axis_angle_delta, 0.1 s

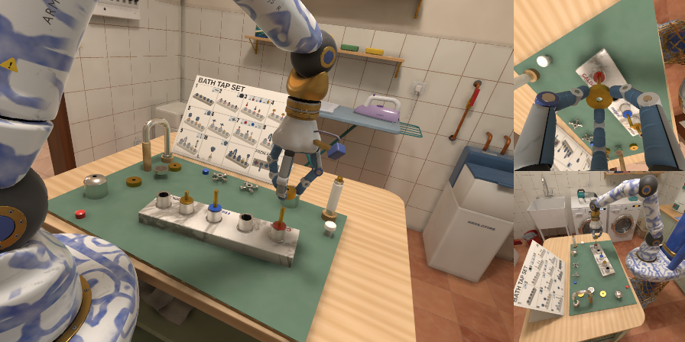R 443 -209 167, 0 0 -100, -55 83 0, 34, tips 0 -25 146, 21 13 146, -22 12 146. Base. Camera -48 -334 440, 84 33 -44, 42 -90 13

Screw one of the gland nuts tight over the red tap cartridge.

position: 0.0 0.0 -0.7; gripper: 1.9; thumb: 0.0 0.9 -0.4; index: -1.3 -0.8 -0.6; middle: 1.2 -0.7 -0.5
